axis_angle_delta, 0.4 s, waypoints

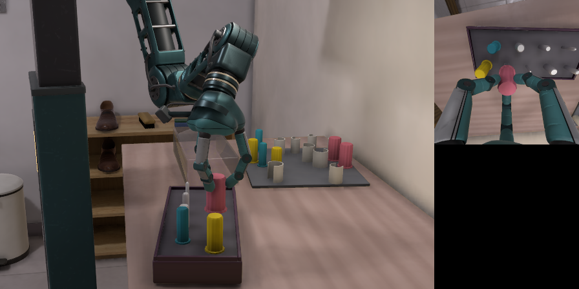R 119 -431 932, 0 -1 -100, 74 67 0, 29, tips 0 -21 152, 20 12 152, -20 12 152. Base. Camera -190 -1309 1279, 32 90 -29, 94 -33 1

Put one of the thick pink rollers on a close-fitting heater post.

position: -0.1 -0.1 -3.0; gripper: 1.4; thumb: 0.0 0.7 -0.3; index: -0.9 -0.6 -0.4; middle: 0.8 -0.5 -0.3
base: 0.0 0.0 0.0
